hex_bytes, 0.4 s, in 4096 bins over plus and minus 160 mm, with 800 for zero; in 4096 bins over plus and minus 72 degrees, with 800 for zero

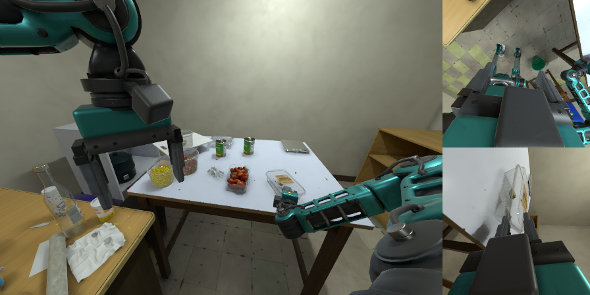R 267 419 472, 37 28 89, 11 -96 26, 31. L -120 149 191, 0 100 0, 82 0 57, 94. Camera 481, 0 41 91, 100 0 0

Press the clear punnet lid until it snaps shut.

80084085090F7FF800A09800800800800800800000
